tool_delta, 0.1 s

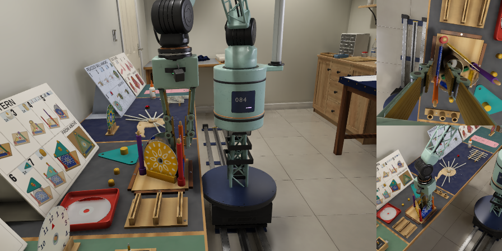R -38 311 737, 0 100 0, -100 0 0, 30. Camera 429, -2 34 94, 100 4 0

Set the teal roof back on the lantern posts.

R500500493500500500500
